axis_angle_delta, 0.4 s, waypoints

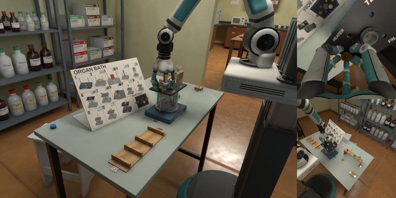R 446 127 180, 0 0 -100, -95 30 0, 35, tips 0 -26 147, 24 -7 146, 15 21 146, -15 21 147, -24 -8 146. Base. Camera 119 1001 552, 37 -82 -43, -90 -43 5

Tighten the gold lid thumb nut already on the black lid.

position: -0.1 0.0 0.0; rotation: 0.01 0.00 1.00 20.1; gripper: 1.1; thumb: 0.0 1.0 0.0; index: -0.8 0.3 0.0; middle: -0.6 -0.9 0.0; ring: 0.5 -0.7 0.0; little: 1.0 0.3 0.0
base: 0.0 0.0 0.0
